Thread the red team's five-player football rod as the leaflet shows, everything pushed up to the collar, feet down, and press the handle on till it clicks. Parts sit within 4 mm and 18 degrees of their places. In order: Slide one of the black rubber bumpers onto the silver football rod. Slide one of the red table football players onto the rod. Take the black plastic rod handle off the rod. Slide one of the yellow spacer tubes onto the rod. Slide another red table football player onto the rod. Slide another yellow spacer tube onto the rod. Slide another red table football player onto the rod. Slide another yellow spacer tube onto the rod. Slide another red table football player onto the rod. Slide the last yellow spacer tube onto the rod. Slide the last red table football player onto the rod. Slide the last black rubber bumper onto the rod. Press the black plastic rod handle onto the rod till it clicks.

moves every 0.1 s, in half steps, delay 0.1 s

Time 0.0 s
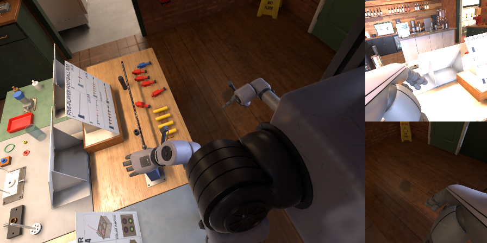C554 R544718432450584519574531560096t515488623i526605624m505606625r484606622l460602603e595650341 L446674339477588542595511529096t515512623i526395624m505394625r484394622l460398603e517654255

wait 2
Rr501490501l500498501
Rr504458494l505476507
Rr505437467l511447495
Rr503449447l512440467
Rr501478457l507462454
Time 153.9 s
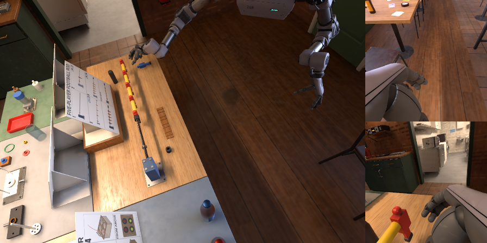C554 R392721543435572474462499592047t515516624i523577625m505577625r489540566l473538559e486680592 L646736443450586492435469569096t515512623i526395624m505394625r484394622l460398603e694694537

R557510413500464498500
R555510413500464500500
R553510415500464500500
R553508415500464500500
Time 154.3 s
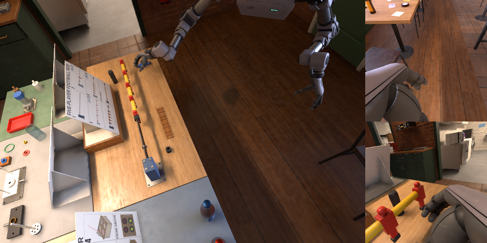C554 R405723524445572459439498579046t515516624i523577625m505577625r489540566l473538559e492687591 L646736443450586492435469569096t515512623i526395624m505394625r484394622l460398603e694694537

R553508413500464500500
R555508413500464498500
R555510413500464498500
R553508413500464500500
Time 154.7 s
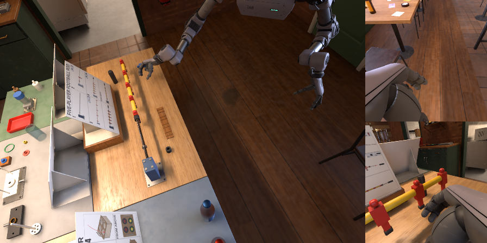C554 R418725502460573445418498558046t515516624i523577625m505577625r489540566l473538559e502697583 L646736443450586492435469569096t515512623i526395624m505394625r484394622l460398603e694694537

R553510415500464500500
R555510413500462500500
R553508413500464500500
R553508413500464498500
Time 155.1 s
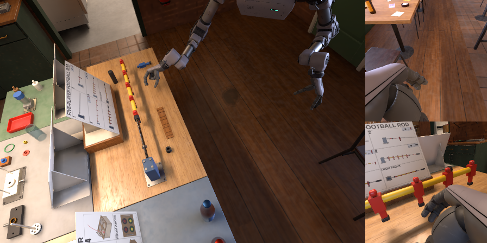C554 R431727482476574437406498534046t515516624i523577625m505577625r489540566l473538559e511704572 L646736443450586492435469569096t515512623i526395624m505394625r484394622l460398603e694694537

R553508413500464498500
R553508413500464500500
R551510415500464500500
R551510413502464498500
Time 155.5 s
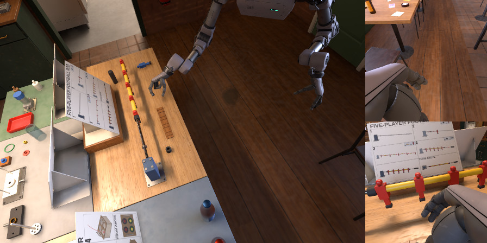C554 R441729465492574433401498510046t515516624i523577625m505577625r489540566l473538559e516707563 L646736443450586492435469569096t515512623i526395624m505394625r484394622l460398603e694694537

R551508415502466498500
R553508413500466500500
R553510413500464500500
R551508413500464498500
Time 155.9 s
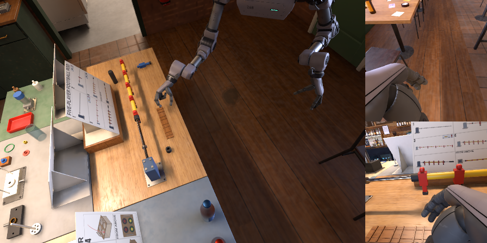C554 R455731444512575435402498480046t515516624i523577625m505577625r489540566l473538559e522707545 L647736443450586492435469569096t515512623i526395624m505394625r484394622l460398603e694694537

R551508413502464498500
R553508411502464498500
R553508411500466500500
R549508416500468500500
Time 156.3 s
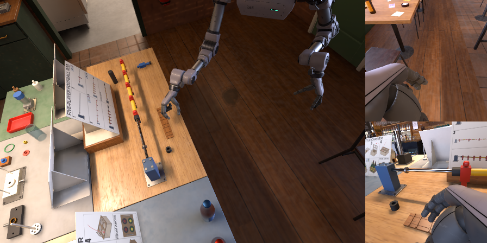C554 R467733424529575441411499455046t515516624i523577625m505577625r489540566l473538559e523702530 L646736443450586492435469569096t515512623i526395624m505394625r484394622l460398603e694694537

R537506435502474500500
R524504456502482500500
R512502481
R504502496500498498500
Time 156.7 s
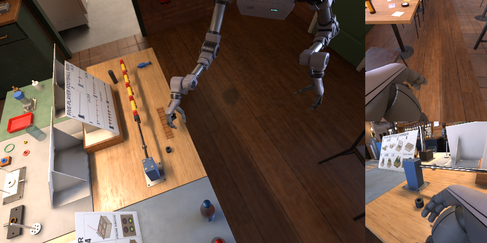C554 R473734414537576446418499443046t515516624i523577625m505577625r489540566l473538559e523698521 L646736443450586492435469569096t515512623i526395624m505394625r484394622l460398603e694694537

hold
hold
hold
hold
B504501498
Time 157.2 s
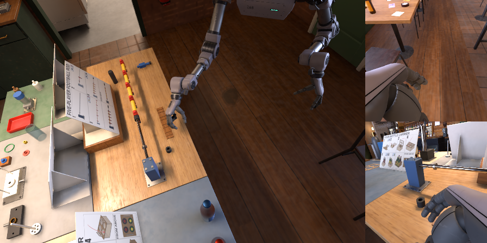C554 R473734414538575446418500443046t515516624i523577625m505577625r489540566l473538559e523698521 L646736443450586492435469569096t515512623i526395624m505394625r484394622l460398603e694694537

B515504493
B529507487
B543510482
B551512478
